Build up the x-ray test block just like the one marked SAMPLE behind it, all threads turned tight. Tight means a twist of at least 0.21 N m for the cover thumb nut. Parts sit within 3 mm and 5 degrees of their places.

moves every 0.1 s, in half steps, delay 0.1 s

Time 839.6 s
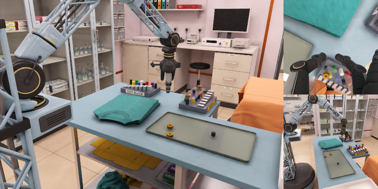C520 R541606556501600504508496600026t500474675i530624657m500524678r470625657e463470498

R562498374500516500500
R562500374500514500500
R564500374500514500500
R564500374500514500500
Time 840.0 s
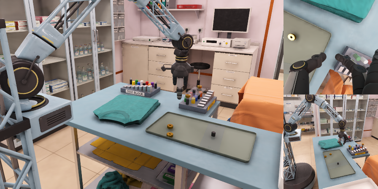C520 R554606530501600504519496598026t500474675i530624657m500524678r470625657e468467488

R562500374500516500500
R562500374498516500500
R564500374498514500500
R564502374500514500500
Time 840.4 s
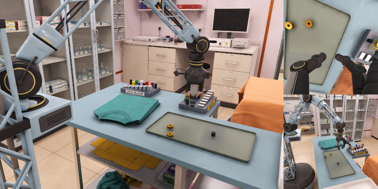C520 R566606504501600504529496596026t500474675i530624657m500524678r470625657e475468476

R562508374500514500500
R557526389500514500500
R543554418500512500500
R526568451500510498500
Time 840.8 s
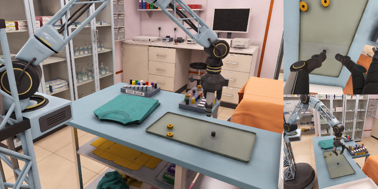C520 R579608480501600504538496592026t500474675i530624657m500524678r470625657e483473466

R509562478
R501540496
R498518502
hold
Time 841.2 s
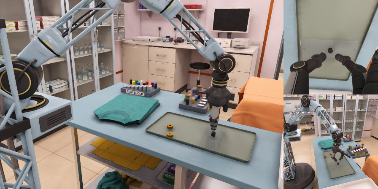C520 R582620473502600504542496591026t500474675i530624657m500524678r470625657e489479464

R498498502500500500500
hold
R500500500
R500504500
R500518500498502500500e506512511
